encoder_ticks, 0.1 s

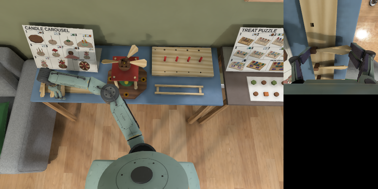R joints -23 96 -91 58 91 -92 -9, 648 523 36, 7 0 -100, -100 -1 -7, 106. Torso joints 570. Base. Camera 202 3 1236, 33 1 -94, 2 -100 0
1784,3137,1016,2707,3087,1001,1941,106,570,0,0,2048

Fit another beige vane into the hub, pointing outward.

1784,3143,1021,2707,3088,995,1941,97,570,0,0,2048
